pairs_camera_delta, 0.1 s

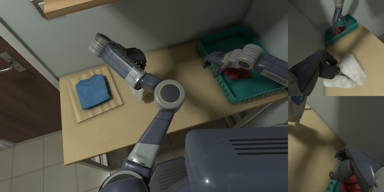R 320 -121 850, 9 46 88, -50 -75 44, 51, tips 15 14 124, 21 80 125, 4 80 125, -13 81 121, -28 82 110. L -24 -120 809, 9 46 88, -89 44 -14, 2, tips 16 -41 123, 20 -58 126, 3 -57 126, -12 -50 122, -28 -52 109. Base. Camera 1687, -9 -46 -88

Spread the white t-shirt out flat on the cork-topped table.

R: position x=+0 y=+0 z=+0 grip=+1 thumb thumb_x=+0 thumb_y=+0 thumb_z=+0 index index_x=+0 index_y=+0 index_z=+0 middle middle_x=+0 middle_y=+0 middle_z=+0 ring ring_x=+0 ring_y=+0 ring_z=+0 little little_x=+0 little_y=+0 little_z=+0 | L: position x=-14 y=-4 z=-16 rotation rx=-0.4 ry=-1.9 rz=-3.5 grip=-2 thumb thumb_x=+2 thumb_y=-18 thumb_z=-8 index index_x=+0 index_y=+14 index_z=-5 middle middle_x=+1 middle_y=+8 middle_z=-3 ring ring_x=+0 ring_y=+1 ring_z=+0 little little_x=+0 little_y=+0 little_z=+0 | base forward=+0 left=+0 turn_left=+0.0
